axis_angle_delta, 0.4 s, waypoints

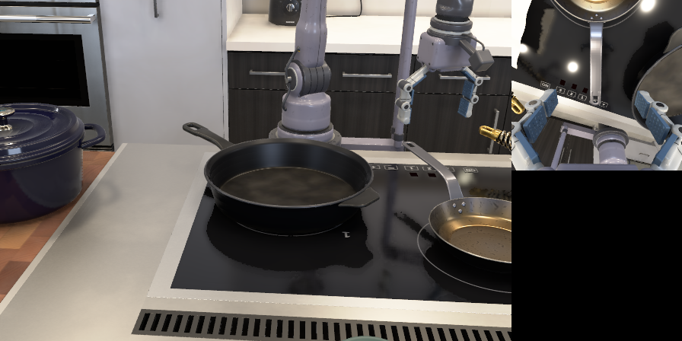R 331 212 147, -7 -3 -100, 37 -93 0, 106. Camera 1307 -17 479, -91 -7 -41, -8 100 0

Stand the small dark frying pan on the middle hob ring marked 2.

done
